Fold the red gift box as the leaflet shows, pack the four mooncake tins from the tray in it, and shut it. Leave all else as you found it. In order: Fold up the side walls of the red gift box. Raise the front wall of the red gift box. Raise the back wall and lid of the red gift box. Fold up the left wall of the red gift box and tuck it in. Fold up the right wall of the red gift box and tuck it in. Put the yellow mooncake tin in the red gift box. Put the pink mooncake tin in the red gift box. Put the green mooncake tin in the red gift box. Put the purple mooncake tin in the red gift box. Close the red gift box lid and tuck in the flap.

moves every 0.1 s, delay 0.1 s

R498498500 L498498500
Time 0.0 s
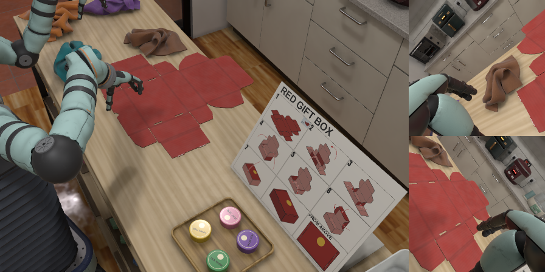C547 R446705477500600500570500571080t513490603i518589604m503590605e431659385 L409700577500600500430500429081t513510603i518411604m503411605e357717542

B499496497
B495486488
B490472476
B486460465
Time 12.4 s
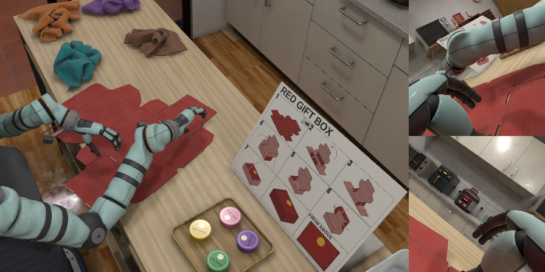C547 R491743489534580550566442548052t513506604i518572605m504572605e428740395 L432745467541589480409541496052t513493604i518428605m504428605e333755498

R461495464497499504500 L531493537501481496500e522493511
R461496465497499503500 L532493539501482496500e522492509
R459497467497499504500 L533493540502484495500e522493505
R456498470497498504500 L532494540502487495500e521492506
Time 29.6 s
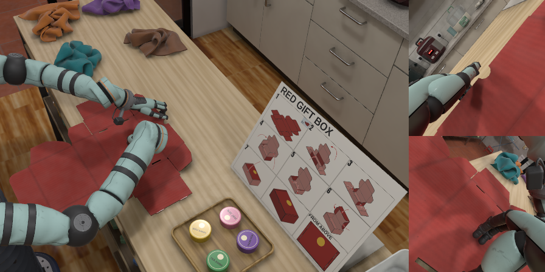C547 R452753465500600500453500588052t512506604i518572605m504571604e430713382 L459753503515599507411517459000t554420567i519433589m504429593e360709513

Rm499502501 L498496499500502499500
Rm499502502 L496493497498508496500
Rt501500501 L494491495496513493500e485498518
L493491494495515493500i500501498
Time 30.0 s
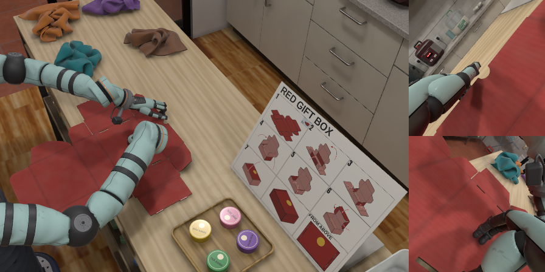C547 R452753465500600500453500588052t512507604i517572605m504571605e430713382 L459753503518598505409519463000t554420567i519432589m504429593e358710515

Rt501500501m499503502 L493493493494516494500
L495495492494516495500
Rt502501500m499504501 L496495491495516495500
Rm499505501 L497496491495516496500
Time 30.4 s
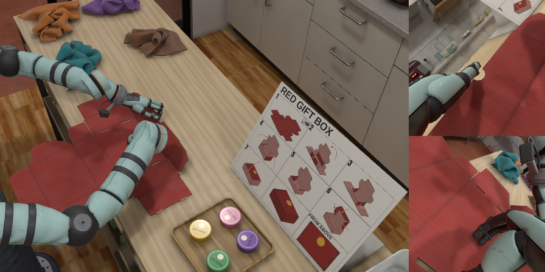C547 R452753465500600500453500588052t512506605i518572605m503570605e430713382 L457750500526596492405525483000t554420567i519431588m504429593e352708523

L498497491494516497500i501503499
Rm499505501 L499497489494516497500i501503500
L499497489494516497500
Rm499506501 L500497489495516497500i501502500
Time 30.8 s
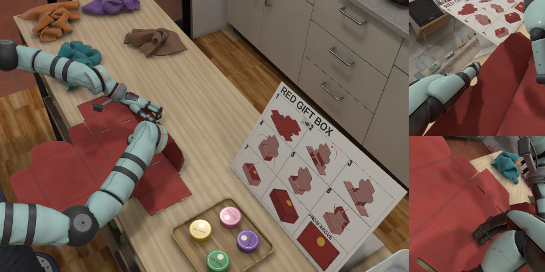C547 R452753465500600500453500588052t512506605i518572605m503571605e430713382 L456749496528593478404529504000t554420567i519432587m504429593e351705525

L502498487495516498500
Rt502501499 L503498485495517499500i502501500
Rm499506501 L502498486496515499500
L500499491497508499500
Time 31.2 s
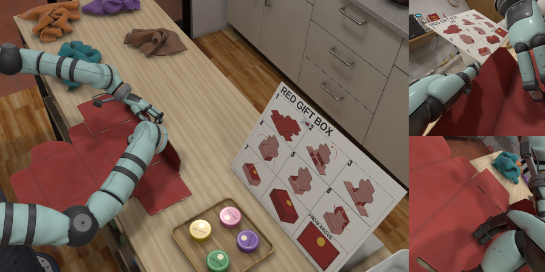C547 R452753465500600500453500588052t512507605i518572605m503571605e430713382 L457749491523590464409533524000t554420567i519433587m504429593e354708521

Rm499506501 L499500496499503500500
Rm499506501
Li500500501
Rt501500501m499507501 Li499499501
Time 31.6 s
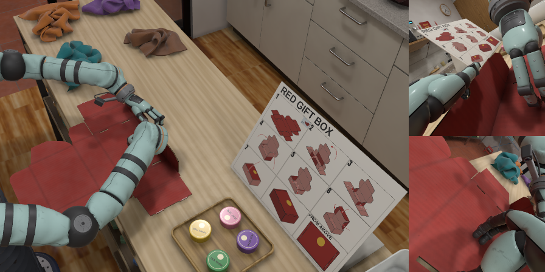C547 R452753465500600501453499588052t513507604i518572605m503571605e430713382 L458749489521589460411534529000t554420567i520434587m504429593e356710518

Lt502502502i499498503
Lt510519513i499494511m500497504
Lt504546529i499485516m500491508
Lt480569535i499480512m500486510
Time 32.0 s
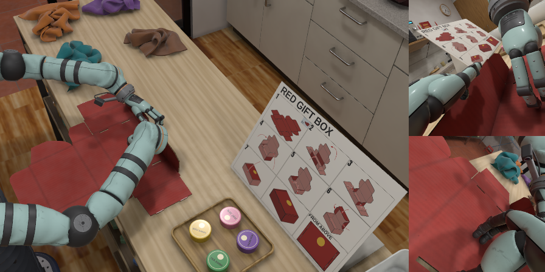C547 R452753465500600500453500588052t513507604i518572605m503573605e430713382 L457749489521589460411534529000t557423570i519430592m504429594e356710518

Rt501499500 Lt455572526i500487506m500487507
Rt500499500 Lt454553511i500497502m500492504
Rm500505501 L498500499t472530500i501502501m500494502
Rm500505502 Lt489514497i501502501
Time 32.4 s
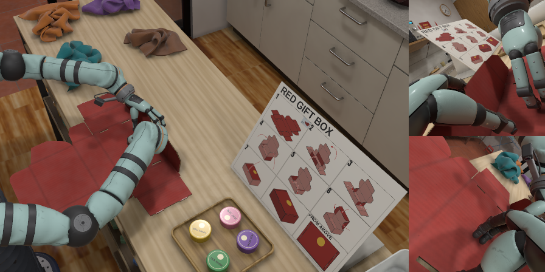C547 R452753465500600500453500588052t513507604i518572605m503573605e430713382 L458748489521589460411535529073t527497606i517409603m504414604e356710518

Rt500498500m500504502 Lt494506499i501502501
hold
Li501504501
hold
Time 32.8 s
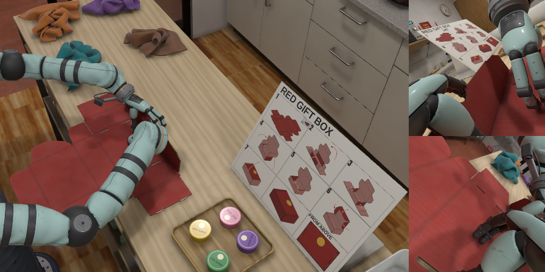C547 R452753465500600501453499588052t513507604i518572605m503573605e430713382 L457748489521589460411535529081t514511603i518408603m504410605e356710519

L498504501499503499500i501505501
L497507503497507498500
R500498496499504500500t499498500 L496509503497507498500
R501488493499511500500m501504501 L496511501498504499500i500504501
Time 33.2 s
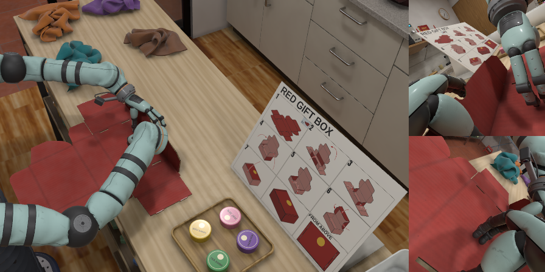C547 R452753465500600501453499588052t513507604i518572605m503573606e430713382 L457749489521588457413537533081t514511603i518411604m504410605e357711517

R504477490499516500500t499500500m501500499 L497512499i500504501
R508471489499518500500t500501500m500497499 L497512499t495502499i500506502
R512473489499518500500m500496499 Lt494502499i500507502
R514477489499518500500 Lt493503498i500508502
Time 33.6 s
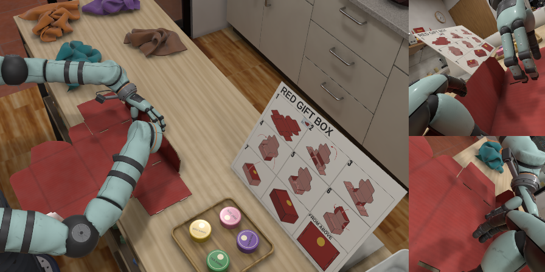C547 R454745460500600500473500596055t512506604i518572605m504575606e432710374 L457749490519587455414537535081t517508604i518413604m504410605e358711515

R515480490498518500500 Lt492503498i500509502
R516482490496518500500 Lt491504498i500508502
R518484491495518500500 Li500507502
R521485492496518500500 Lt491505498
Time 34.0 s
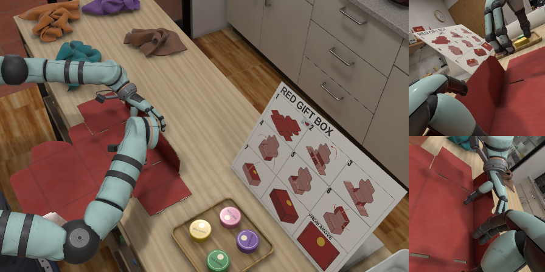C547 R460736455500600497500503600053t513506604i518572605m504572606e435704368 L457749490518588455413536535081t517509604i517420606m504410605e358711515

R524490494497518500500 Lt489505497
R527494497497518500500 Lt488505497
R533499502498518500500 Lt487505497i501501500
R540505508500517500500 Lt488505497i501500500
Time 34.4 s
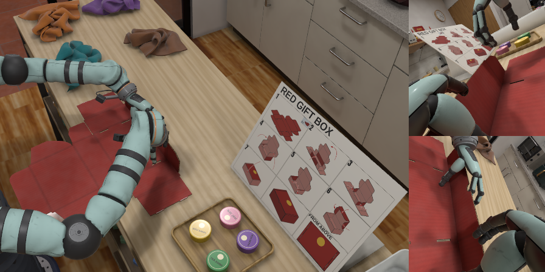C547 R471731452497600492528508596053t513506604i518572605m504572606e436699368 L457749490518588455413536535080t517509604i517424607m504410605e358711515

R532512508500513500500 L497512499t487505496i501499500
R515517502 Lt486505496
R502520496 Li501498499
R495524493 Li501498499
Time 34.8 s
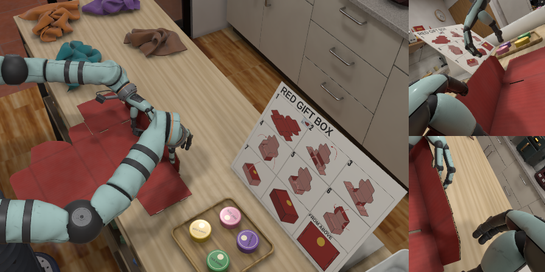C547 R483736454495600492545509589053t513506604i518572605m504572606e436698376 L457749490518587455413536534080t516509603i517422607m504410605e358711515

R489519491500497499500 Lt486504496i501498499
R484508488500491500500 Lt489505496i501499500
R484500487500486500500
R486498489500482500500 Lt490505497i500501501
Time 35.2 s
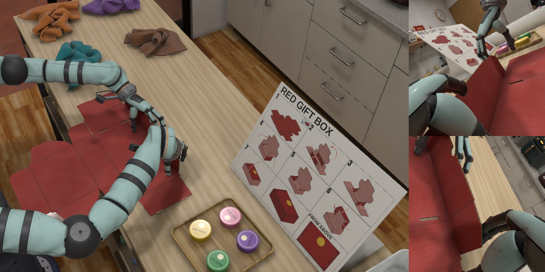C547 R479744449497600492540509591053t513506604i518572605m504572606e435703369 L457749489518587455413536534081t516509603i517421606m504410605e358711515

R488497491500481500500 Lt491505497
R489498493500481501500 Lt495505497i500501500
R487499496501482501500 Lt493505497i500499499
R485499500502482500500
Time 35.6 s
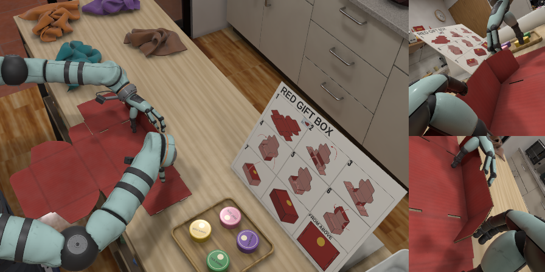C547 R473743445499600492513508599053t513506604i517573605m504572606e435705364 L457750489518588455413536535081t516509602i517421607m504410605e358711515

R485499505503482500500i501499500 Lt492504498i500499500
R486500508504482501500 Lt492503499i500500501
R488501512506483502500 Lt492502499i501501501
R490501517508483502500 Li501501500
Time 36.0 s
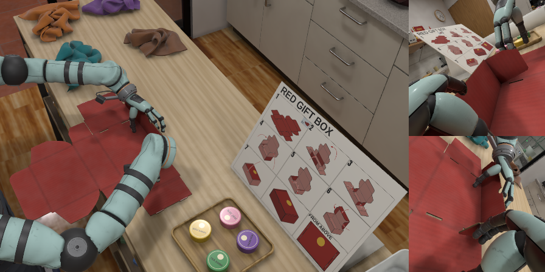C547 R467743446501600497486503599052t513506604i518571605m504572606e434707365 L457750490518588455413536535081t517509602i517419606m504410605e358711515

R493501520509484503500 Lt493501499i501500500
R495502523509485504500
R499503529509486501500 Lt493500499
R503503535510487496500 Lt493500499i501500500
